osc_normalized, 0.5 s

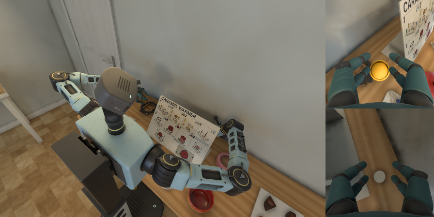R 562 -255 82, 21 50 -84, 92 -38 0, 54, tips 19 -35 131, 19 35 131, -19 35 131, -19 -35 131. L 442 220 200, 46 -60 -65, -79 -61 0, 39, tips 19 28 131, 19 -27 131, -19 -30 131, -19 30 131. Base. Camera -150 -366 874, 59 43 -68, 61 -79 4

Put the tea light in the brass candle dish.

[-0.007, -0.003, 0.007, 0.000, 0.000, 0.000, 0.03, 0.000, 0.000, 0.000, 0.000, 0.000, 0.000, 0.000, 0.000, 0.000, 0.000, 0.000, 0.000, -0.003, -0.005, 0.001, 0.000, 0.000, 0.000, 0.29, 0.000, 0.000, 0.000, 0.000, 0.000, 0.000, 0.000, 0.019, -0.006, 0.000, -0.013, 0.000, 0.000, 0.000, 0.000]
